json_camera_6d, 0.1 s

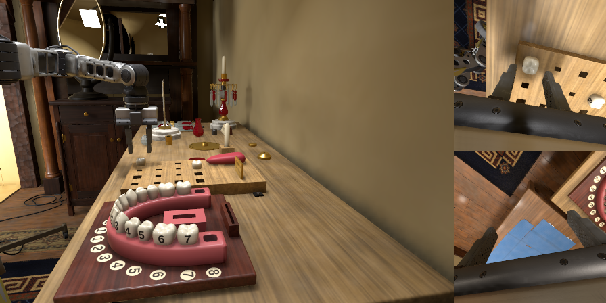R -328 -46 196, -1 96 26, 46 -23 86, 110. L -258 -8 844, -1 97 26, 98 -4 18, 42. Base. Camera 298, 1 -97 -26
{"right": {"position": [-0.328, -0.046, 0.196], "rotation": [-0.887, -0.132, 0.442, 0.461, -0.227, 0.858], "gripper": 0.110}, "left": {"position": [-0.258, -0.008, 0.844], "rotation": [-0.181, -0.259, 0.949, 0.983, -0.038, 0.177], "gripper": 0.042}, "base": [0.000, 0.000, 0.000]}

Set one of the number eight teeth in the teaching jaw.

{"right": {"position": [-0.328, -0.046, 0.196], "rotation": [-0.887, -0.131, 0.442, 0.461, -0.227, 0.858], "gripper": 0.110}, "left": {"position": [-0.257, -0.002, 0.845], "rotation": [-0.182, -0.261, 0.948, 0.983, -0.038, 0.179], "gripper": 0.042}, "base": [0.000, 0.000, 0.000]}
